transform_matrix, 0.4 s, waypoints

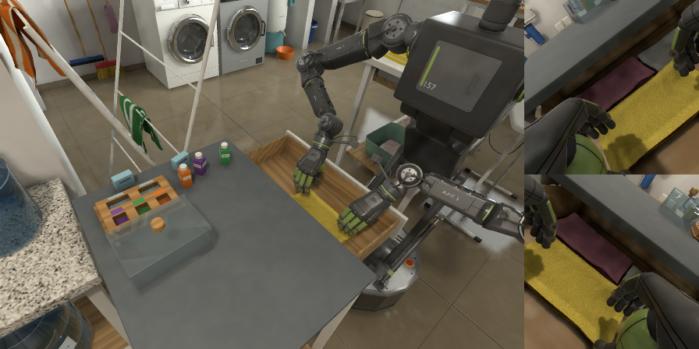R 381 -162 773, 2 15 -99, 98 17 5, 48, tips 15 15 124, 21 78 125, 4 78 125, -12 78 122, -28 80 110. L 384 11 773, 4 -15 -99, -98 16 -6, 59, tips 15 -10 124, 21 -84 125, 4 -84 126, -13 -83 122, -28 -86 109. Base. Camera 982 241 1495, -48 -53 -70, -78 62 6
right matrix: -0.179 0.984 0.023 0.381 0.974 0.174 0.148 -0.162 0.141 0.049 -0.989 0.773; gripper: 0.048; thumb: 0.015 0.015 0.124; index: 0.021 0.078 0.125; middle: 0.004 0.078 0.125; ring: -0.012 0.078 0.122; little: -0.028 0.080 0.110
left matrix: -0.172 -0.984 0.036 0.384 -0.975 0.165 -0.146 0.011 0.137 -0.060 -0.989 0.773; gripper: 0.059; thumb: 0.015 -0.010 0.124; index: 0.021 -0.084 0.125; middle: 0.004 -0.084 0.126; ring: -0.013 -0.083 0.122; little: -0.028 -0.086 0.109
base: 0.000 0.000 0.000

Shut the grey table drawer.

right matrix: -0.177 0.976 0.130 0.387 0.977 0.158 0.146 -0.174 0.122 0.153 -0.981 0.851; gripper: 0.016; thumb: 0.015 0.032 0.124; index: 0.021 0.061 0.125; middle: 0.004 0.062 0.125; ring: -0.012 0.062 0.122; little: -0.028 0.065 0.109
left matrix: -0.178 -0.980 0.089 0.392 -0.977 0.165 -0.137 0.023 0.119 -0.112 -0.987 0.851; gripper: 0.060; index: 0.020 -0.084 0.126
